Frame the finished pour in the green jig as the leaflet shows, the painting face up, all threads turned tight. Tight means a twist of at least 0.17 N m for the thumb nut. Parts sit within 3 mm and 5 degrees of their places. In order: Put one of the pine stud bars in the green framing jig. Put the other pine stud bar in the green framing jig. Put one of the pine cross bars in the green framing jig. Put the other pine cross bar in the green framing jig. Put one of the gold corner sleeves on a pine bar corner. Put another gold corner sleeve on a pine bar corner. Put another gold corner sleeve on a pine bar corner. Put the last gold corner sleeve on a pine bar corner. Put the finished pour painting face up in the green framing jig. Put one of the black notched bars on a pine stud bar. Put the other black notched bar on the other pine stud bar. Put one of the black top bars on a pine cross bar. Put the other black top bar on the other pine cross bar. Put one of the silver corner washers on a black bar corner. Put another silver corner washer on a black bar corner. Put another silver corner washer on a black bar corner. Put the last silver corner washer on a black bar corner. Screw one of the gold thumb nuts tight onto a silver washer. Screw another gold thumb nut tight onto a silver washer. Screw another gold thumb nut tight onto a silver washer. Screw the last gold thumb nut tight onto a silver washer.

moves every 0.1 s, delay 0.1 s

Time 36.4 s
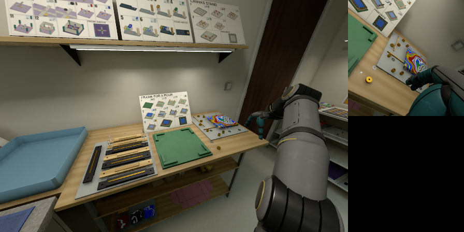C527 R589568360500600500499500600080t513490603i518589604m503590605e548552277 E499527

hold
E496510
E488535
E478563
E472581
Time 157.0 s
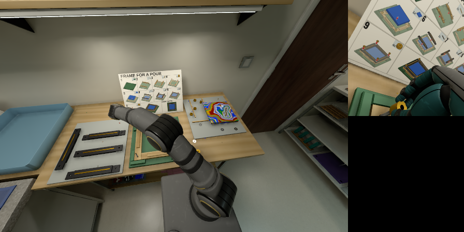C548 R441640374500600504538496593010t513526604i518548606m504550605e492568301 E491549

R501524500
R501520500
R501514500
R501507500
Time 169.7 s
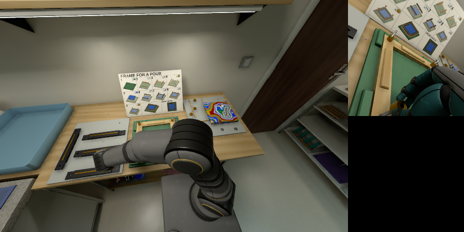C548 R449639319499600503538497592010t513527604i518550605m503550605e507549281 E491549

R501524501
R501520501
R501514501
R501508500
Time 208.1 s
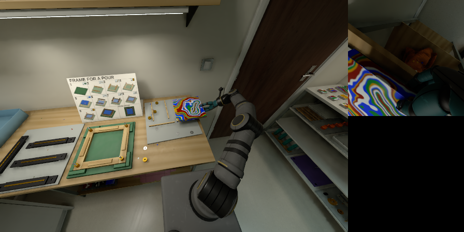C548 R547637402401506511506600501011t513541602i518565605m504566604e570588321 E491549

R499484499
R497469498
R486457492
R473456484500499501500e498460479
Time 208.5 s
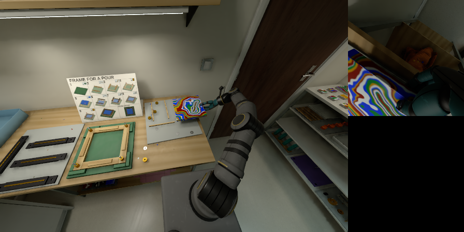C548 R547634402401506511506600501011t513541602i518565605m504566604e569586320 E491549

R458466475
R448479469
R442490466499500501500
R440497464
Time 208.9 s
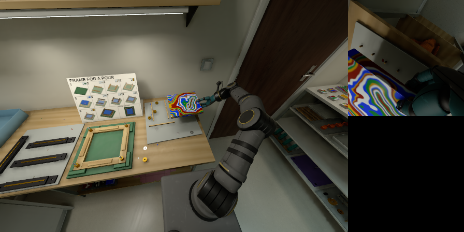C548 R536622396401505511506600501011t513541602i518565605m504566604e568572313 E491549

R440499464
R439500463
R439500464e482475479
R439501465e482479482
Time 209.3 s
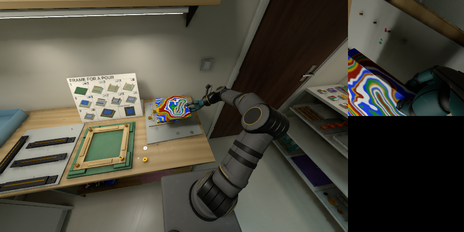C548 R516621385401505511505600501011t513541602i518565605m504566604e563561305 E491549

R439500466500499501500e482482485
R438500468e481484488
R437500470e480487491
R436500472e480490494
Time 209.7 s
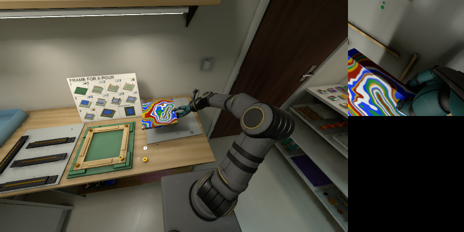C548 R494621373401505511505600501011t513541602i518565605m504566604e555553299 E491549

R435500474t505524484e481493498
R435500476e482496502
R434499477e482499507
R434499479499500501500
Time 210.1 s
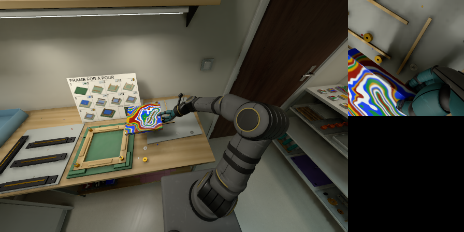C548 R473621365401505510505600501011t514541602i518565605m504566604e549551299 E491549

R433499481
R433499483
R432499484500500501500
R432499484
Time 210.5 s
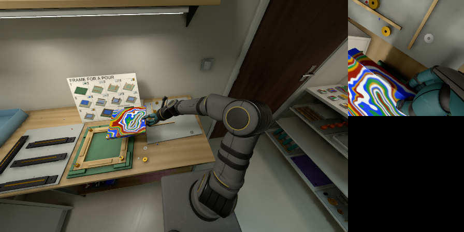C548 R453621359401504510504600500011t514541602i518565605m504566604e544552302 E491549

R432499485
R433500485500500501500
R439499486
R448500488
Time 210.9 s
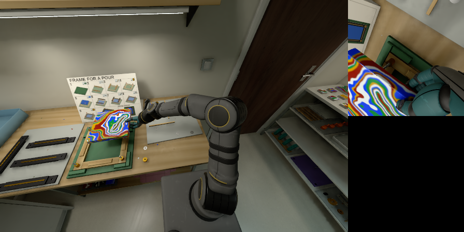C548 R431621354401504510504600500011t514541602i518565605m504566604e532554308 E491549

R465499492
hold
hold
hold
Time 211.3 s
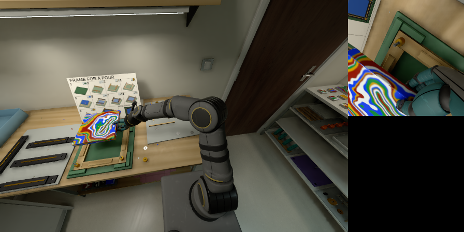C548 R417621351401504510504600500011t514541602i518565605m504566604e523556309 E491549

hold
hold
hold
R501499501
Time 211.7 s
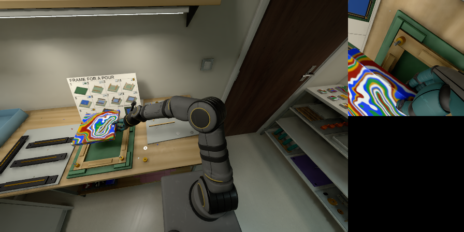C548 R417621351401504510504600500011t514541602i518565605m504566604e523556309 E491549

R502498502
hold
hold
hold
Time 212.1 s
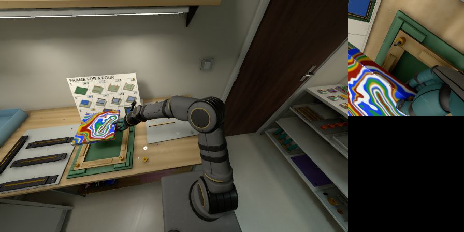C548 R417621352401504510504600500011t514541602i518565605m504566604e523556309 E491549

R501499500
hold
R501500498
R502501489500500500500
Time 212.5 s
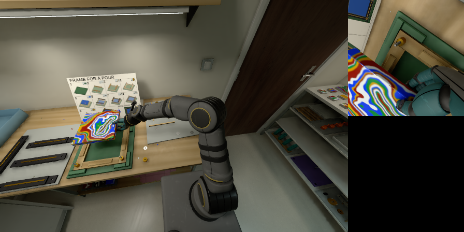C548 R418621352401504510504600500011t514541602i518565605m504566604e523556309 E491549

R504504479501500499500
R506508469501500497500
R506513466501500496500
R505521472501499495500
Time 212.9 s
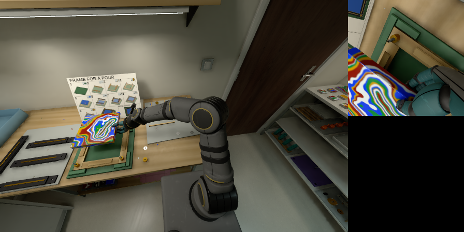C548 R419623345401506510506600501011t514541602i518565605m504566604e524554306 E491549

R503529481501499496500
R502534491501500497500
R502534496501500498500
R500527499501500497500
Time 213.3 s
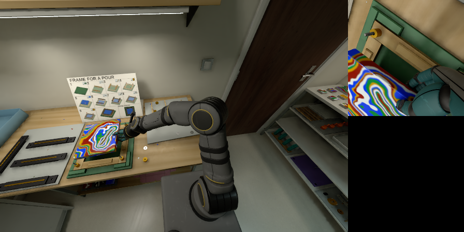C548 R419632339401510510511599503011t514541602i518565605m504566604e522556309 E491549

R499517499501500496500
R498508500501500495500
R498502500
R499499500500500497500
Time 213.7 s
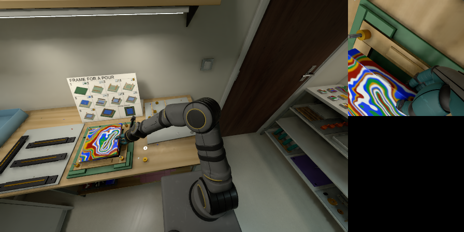C548 R419639338402515510515599504011t514541602i518565605m504566604e518557308 E491549

R499499500500500498500
R499498500
hold
R499499501
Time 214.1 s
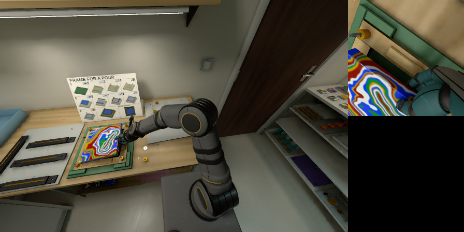C548 R418639338402517510518598504011t514541602i518565605m504566604e516556306 E491549

hold
hold
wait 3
Rt498488503i500499501m500497502
Rt498480503m500496502
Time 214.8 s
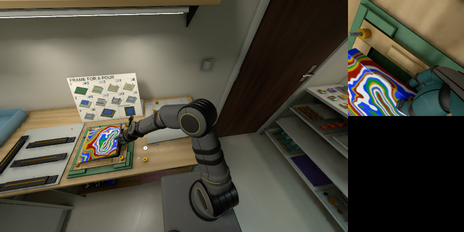C548 R418639338402517510518598504011t514541602i518565605m504566604e515556306 E491549

Rt496471504m500495503
Rt495466501
Rt495473500m499497500
Rt496480498m499500497
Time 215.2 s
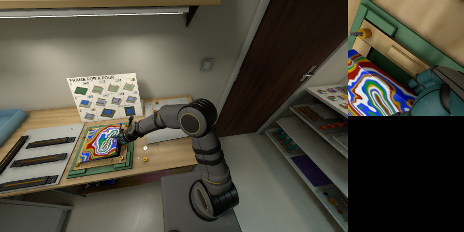C548 R418639338402517510518598504040t509510606i518564606m504562608e516556306 E491549

Rt498487498m499506498
Rt499493498m500508497
Rm501508497
Rm501501499
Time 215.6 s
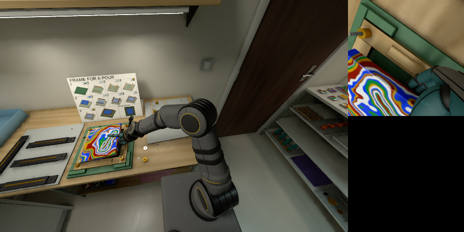C548 R418639338402517510518598504059t506494604i518565606m503568605e516556306 E491549

Rm501497501
Rm500495502
Rm500496501
hold
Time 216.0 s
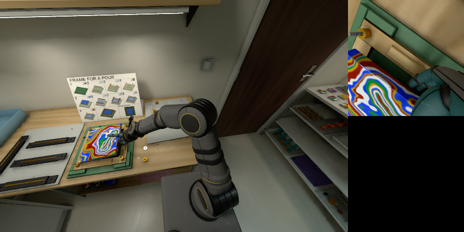C548 R418639338402517510518598504060t506493604i518565606m504567605e516556306 E491549

R501501500500499495500
R500501500500497487500m500499500
R499500500500495480500m500498500
R498498501501495476500m500497500
